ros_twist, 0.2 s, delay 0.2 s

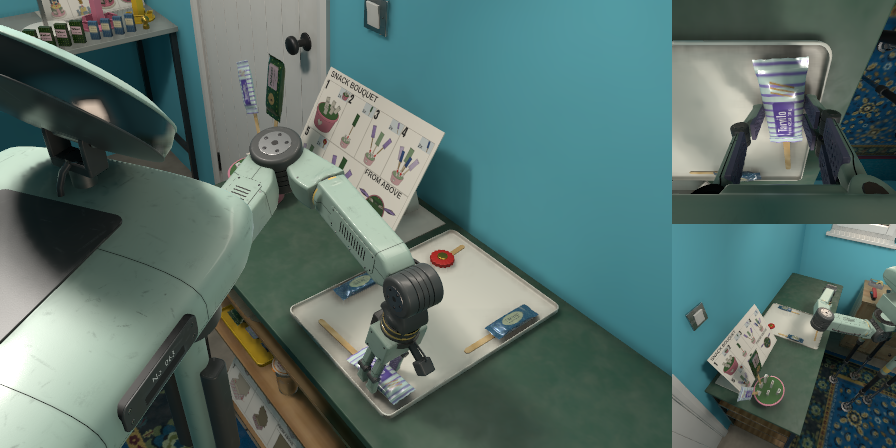R 408 -301 34, 13 18 -97, -81 58 0, 50. Base. Camera -305 -457 923, 75 26 -61, 33 -94 0

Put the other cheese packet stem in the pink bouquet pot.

twist: {linear: {x: 0.131, y: 0.085, z: 0.149}, angular: {x: -0.23, y: -0.31, z: 0.35}}
gripper: {position: 0.041}
cmd_vel: {linear: {x: 0.000, y: 0.000}, angular: {z: 0.00}}
